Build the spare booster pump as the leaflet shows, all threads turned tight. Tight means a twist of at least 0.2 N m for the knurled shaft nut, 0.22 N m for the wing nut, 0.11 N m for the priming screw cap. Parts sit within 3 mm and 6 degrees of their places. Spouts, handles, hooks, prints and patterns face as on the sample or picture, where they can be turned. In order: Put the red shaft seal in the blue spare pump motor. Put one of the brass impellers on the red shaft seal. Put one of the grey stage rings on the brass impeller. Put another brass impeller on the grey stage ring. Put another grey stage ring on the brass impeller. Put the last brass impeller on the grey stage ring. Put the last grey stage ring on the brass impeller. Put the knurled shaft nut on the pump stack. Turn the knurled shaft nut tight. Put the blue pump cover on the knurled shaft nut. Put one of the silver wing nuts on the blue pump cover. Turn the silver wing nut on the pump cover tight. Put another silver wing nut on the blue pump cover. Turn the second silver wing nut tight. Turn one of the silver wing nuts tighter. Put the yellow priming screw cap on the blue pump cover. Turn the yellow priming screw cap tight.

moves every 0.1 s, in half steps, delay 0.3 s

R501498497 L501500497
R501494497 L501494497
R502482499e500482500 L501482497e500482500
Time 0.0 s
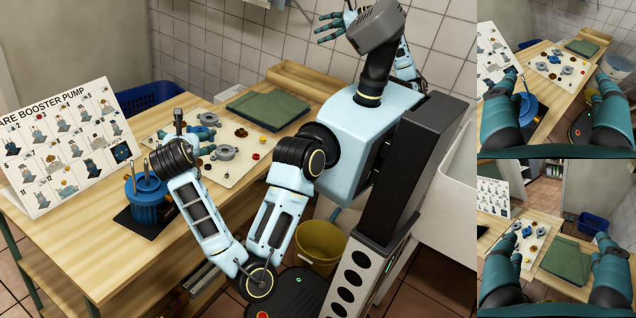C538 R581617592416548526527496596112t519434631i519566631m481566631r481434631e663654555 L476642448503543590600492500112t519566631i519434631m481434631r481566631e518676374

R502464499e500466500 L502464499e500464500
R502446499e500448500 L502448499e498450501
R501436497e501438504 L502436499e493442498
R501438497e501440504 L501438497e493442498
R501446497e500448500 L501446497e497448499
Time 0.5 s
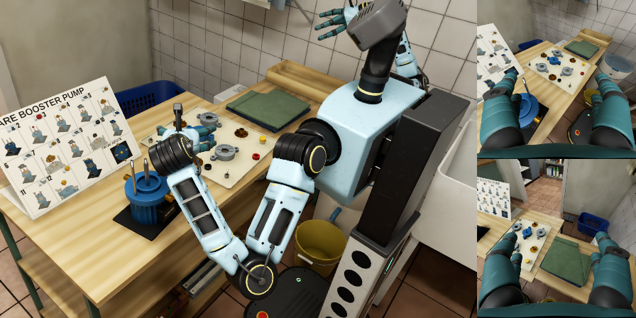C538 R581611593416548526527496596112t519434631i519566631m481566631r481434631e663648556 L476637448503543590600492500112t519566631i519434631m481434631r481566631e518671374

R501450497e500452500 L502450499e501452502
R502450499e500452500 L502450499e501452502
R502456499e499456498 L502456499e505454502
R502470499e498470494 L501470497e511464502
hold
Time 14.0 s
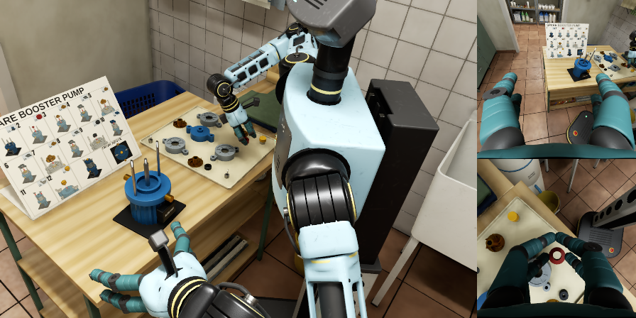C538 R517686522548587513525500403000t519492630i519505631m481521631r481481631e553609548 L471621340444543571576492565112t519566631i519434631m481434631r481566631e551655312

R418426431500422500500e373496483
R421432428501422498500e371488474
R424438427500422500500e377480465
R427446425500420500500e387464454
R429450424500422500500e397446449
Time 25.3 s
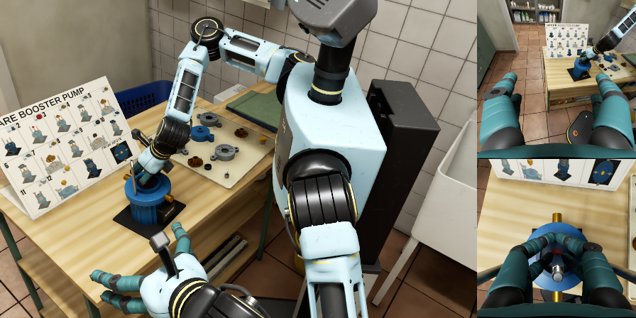C538 R443684459456586524549500587000t519492631i519505631m481514630r481488631e484602512 L472621340444543571576492565112t519566631i519434631m481434631r481566631e551655312

R498488499t500501500i500499500m500499500r500501500
R498454499t500499500i500501500m500503500r500501500
R498412499t500496500i500503500m500505499r500499500e516452514
R502382501t500494500i500505500m500506499r500496500e523438519
R506370502t500488500i500515500m500513499r500490500e526434516
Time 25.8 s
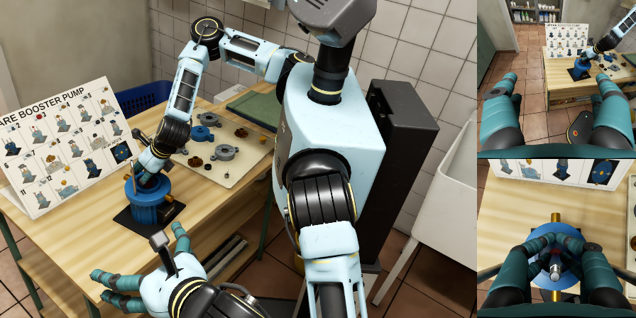C538 R443682460457587525548499587000t519492631i519506631m481513632r481486631e485601513 L471621340444543571576492565112t519566631i519434631m481434631r481566631e551655312

R507370505m500509500r500494500
R514386526500506500500t500493500m500503500
R526410554500512500500
R540450584500520500500
R550488605500524500500
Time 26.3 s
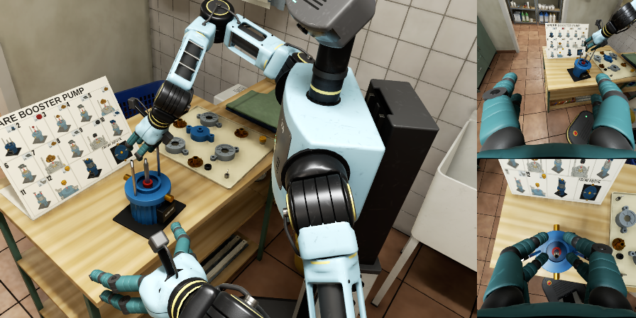C538 R444655461456586525549500587025t519479631i519520631m481524631r481478631e491588517 L471621340444543571576492565112t519566631i519434631m481434631r481566631e551655312

R555522610500526500500
R555546610501526498500
R553562603501526498500
R550574598503524499500e566546553
R548580593502524501500e568550547
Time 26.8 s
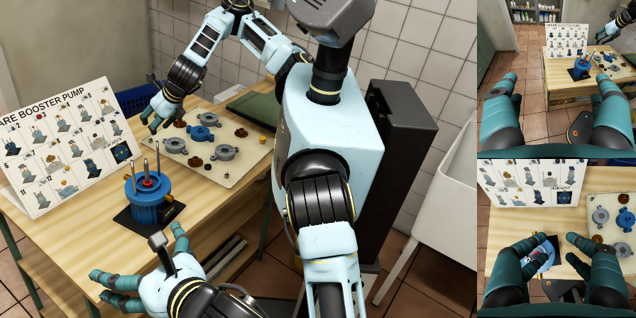C538 R454653482460586531563501578027t519478631i519522631m481522631r481478631e506591533 L471621340444543571576492565112t519566631i519434631m481434631r481566631e551655312

R547584589502522501500e570560542
R546588586500522500500e574568537
R544588585501520498500e572562530
R542590587501520498500e574548520
R540590584502520501500e567538513
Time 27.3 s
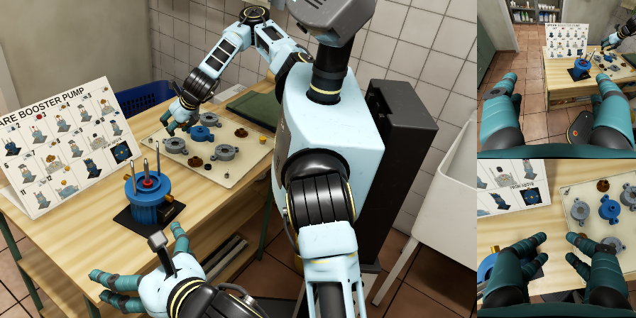C538 R464671502467586537575501566028t519478631i519522631m481522631r481478631e522604544 L471621340444543571576492565112t519566631i519434631m481434631r481566631e551655312

R539592575502518501500
R534590565502516501500
R525576545500510500500
R516558527500506500500
R509532512
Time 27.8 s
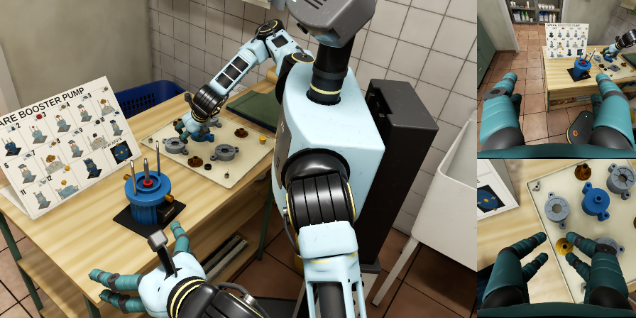C538 R472691520473586542584500554028t519478631i519522631m481522631r481478631e534612548 L471621340444543571576492565112t519566631i519434631m481434631r481566631e551655312

R505514504
hold
hold
hold
hold
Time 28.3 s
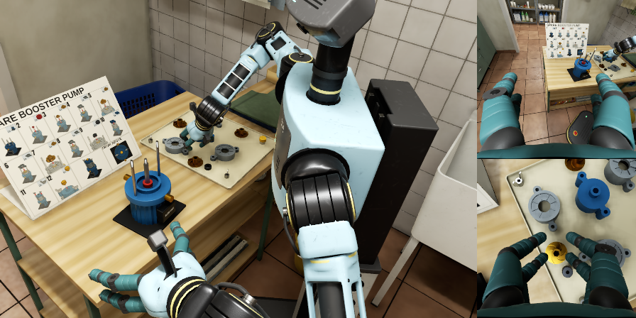C538 R474699524474586543586500552028t519478631i519522631m481522631r481478631e534613547 L471621340444543571576492565112t519566631i519434631m481434631r481566631e551655312

hold
R501498498
hold
R501498498
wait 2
R501508498496486499500
R499514497495472496500
R498520499493460495500
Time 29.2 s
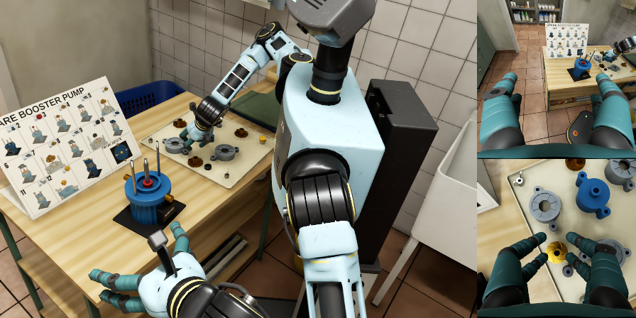C538 R474699523474586543585500552028t519478631i519522631m481522631r481478631e534613547 L471621340444543571576492565112t519566631i519434631m481434631r481566631e551655312

R498522499493458495500
R498526499493456495500
R498530499494460494500
R498534499495470496500
R500536500497484497500
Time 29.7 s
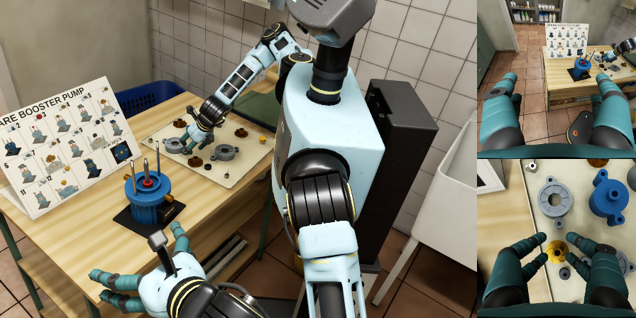C538 R473703523467589531569500573028t519478631i519522631m481522631r481478631e539613548 L471621340444543571576492565112t519566631i519434631m481434631r481566631e551655312

R501534498
R503528499500498500500
hold
R502506501
hold
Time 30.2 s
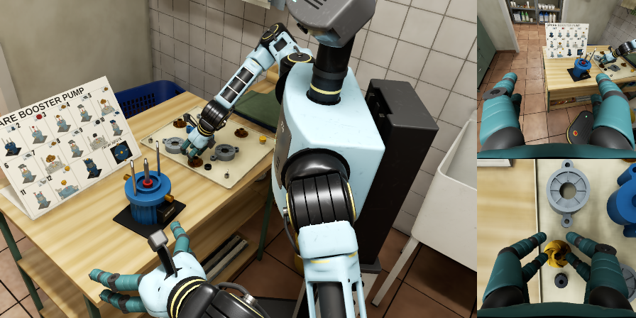C538 R472711522466591525558500581028t519478631i519522631m481522631r481478631e537614548 L471621340444543571576492565112t519566631i519434631m481434631r481566631e551655312

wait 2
Rt500505500i500495500m500496500r500504500
R502502501
Rt500505500i500495500m500496500r500504500
Rt500505500i500495500m500496500r500504500
Rt500505500i500495500m500496500r500504500
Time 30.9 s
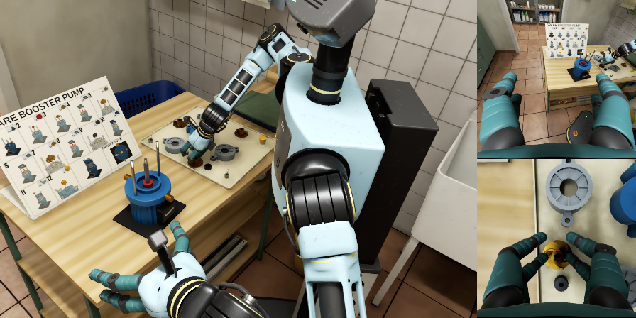C538 R472712522465590525558500582023t519480631i519520631m481521631r481480631e537614548 L471621340444543571576492565112t519566631i519434631m481434631r481566631e551655312

Rt500505500i500495500m500496500r500504500
Rt500505500i500495500m500501500r500499500
Rt500505500i500495500m500501500r500499500
Rt500505500i500495500
Rt500505500i500495500
